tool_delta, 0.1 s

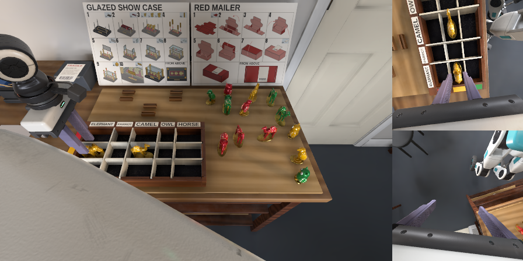R 456 273 -16, 0 100 0, -89 0 46, 128. L -309 430 283, 0 100 0, 1 0 -100, 33. Base. Head 27 53. Camera 519, 0 79 61, 100 0 0

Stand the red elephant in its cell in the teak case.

R500500500 L542495482500500513512 B500500500
